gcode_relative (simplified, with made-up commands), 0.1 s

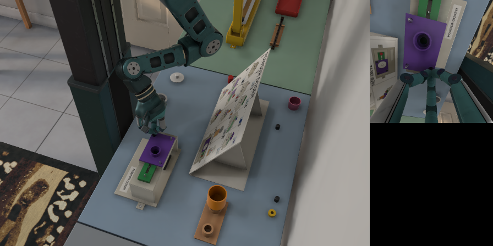R 93 -91 144, 0 1 -100, -95 30 0, 0, tips 0 -7 153, 6 4 153, -6 3 152. Base. Camera 452 -787 1159, -21 58 -78, 94 34 0

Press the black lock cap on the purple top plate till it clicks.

G91 G1 X0.2 Y0.2 Z0.5 A0.0 B0.0 C0.0 S0.2
M100 (thumb) 0.0 1.0 -0.6
M100 (index) -1.1 -0.5 -1.1
M100 (middle) 1.1 -1.1 -1.0
